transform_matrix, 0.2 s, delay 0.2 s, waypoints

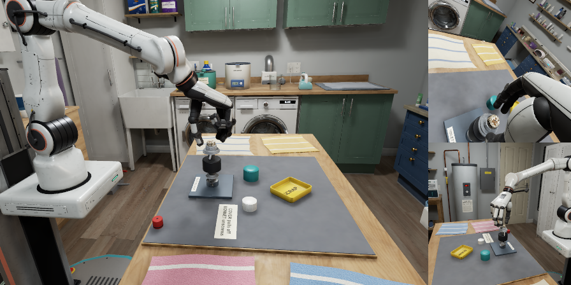R 584 32 1054, 0 1 -100, 78 62 0, 54, tips 22 28 177, 34 104 178, 9 104 178, -14 57 94, -31 56 84. Camera 698 -741 1331, -12 93 -35, 99 12 -3
matrix: -0.623 0.782 -0.001 0.584 0.782 0.623 0.008 0.032 0.007 0.004 -1.000 1.054; gripper: 0.054; thumb: 0.022 0.028 0.177; index: 0.034 0.104 0.178; middle: 0.009 0.104 0.178; ring: -0.014 0.057 0.094; little: -0.031 0.056 0.084

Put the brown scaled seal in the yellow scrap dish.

matrix: -0.630 0.777 0.003 0.585 0.777 0.630 0.001 0.033 -0.001 0.003 -1.000 1.048; gripper: 0.021; thumb: 0.022 0.044 0.177; index: 0.034 0.081 0.178; middle: 0.009 0.084 0.178; ring: -0.014 0.057 0.092; little: -0.030 0.056 0.083
